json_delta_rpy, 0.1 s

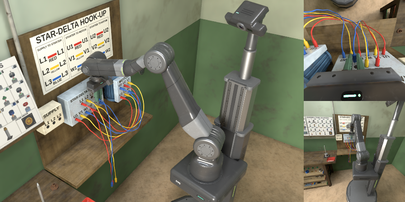R 193 -599 1037, 2 -9 -100, 99 15 0, 12. Base. Camera 939 465 1903, -60 -56 -57, -68 73 0

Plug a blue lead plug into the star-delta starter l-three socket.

{"arm": {"position": {"x": 2.3, "y": -3.2, "z": 0.4}, "grip": 0.00}}
